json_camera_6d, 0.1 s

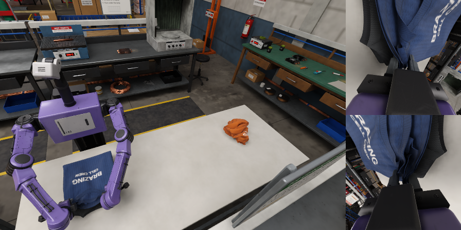R -572 500 918, -33 16 93, 28 96 -7, 28. L -373 447 998, -33 16 93, -28 -96 7, 28. Base. Camera 1909, 7 -74 -67
{"right": {"position": [-0.572, 0.500, 0.918], "rotation": [0.901, -0.242, 0.360, 0.284, 0.957, -0.068], "gripper": 0.028}, "left": {"position": [-0.373, 0.447, 0.998], "rotation": [-0.903, 0.237, -0.358, -0.279, -0.958, 0.069], "gripper": 0.028}, "base": [0.000, 0.000, 0.000]}

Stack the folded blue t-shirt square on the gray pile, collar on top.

{"right": {"position": [-0.572, 0.499, 0.917], "rotation": [0.902, -0.241, 0.359, 0.283, 0.957, -0.069], "gripper": 0.028}, "left": {"position": [-0.373, 0.445, 0.996], "rotation": [-0.903, 0.236, -0.359, -0.279, -0.958, 0.070], "gripper": 0.028}, "base": [0.000, 0.000, 0.000]}
